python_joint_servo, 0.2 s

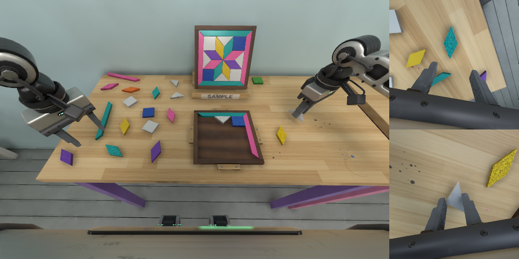R joints 55 62 -53 92 -106 95 -5, 452 -376 910, 0 0 -100, -49 87 0, 29. L joints 103 78 -108 128 -91 84 -81, 330 300 952, 0 0 -100, -75 66 0, 60. Torso joints 423. Base. Head 0 55. Camera 112 0 1285, 57 0 -82, 0 -100 0
right.servo_j([0.956, 1.083, -0.931, 1.614, -1.843, 1.662, -0.079])
right.gripper.move(0.029)
left.servo_j([1.797, 1.353, -1.879, 2.240, -1.585, 1.472, -1.407])
left.gripper.move(0.060)
torso.move(0.423)
base.move(0.000, 0.000, 0.000)
head.move(0.001, 0.960)

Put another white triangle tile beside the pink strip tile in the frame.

right.servo_j([0.969, 1.072, -0.958, 1.716, -1.834, 1.677, -0.359])
right.gripper.move(0.018)
left.gripper.move(0.061)
